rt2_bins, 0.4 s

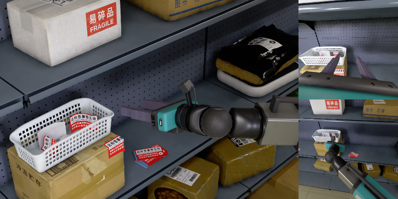R 238 760 278, 73 63 -26, 61 -78 -18, 68. Camera -877 868 1016, 84 -11 -54, -13 -99 -1

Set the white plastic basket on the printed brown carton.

0 115 113 129 128 128 128 119
